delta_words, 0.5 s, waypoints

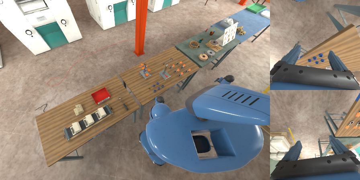R 1011 1098 728, 30 89 34, -75 0 66, 94. L 311 1298 590, 13 93 35, -94 0 35, 94. Base. Camera 1446, 1 87 50, 100 -1 0

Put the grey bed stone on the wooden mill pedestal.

R right 2 down 2 away 2 tipaway 0 L right 2 away 1 tipaway 0 B531450500
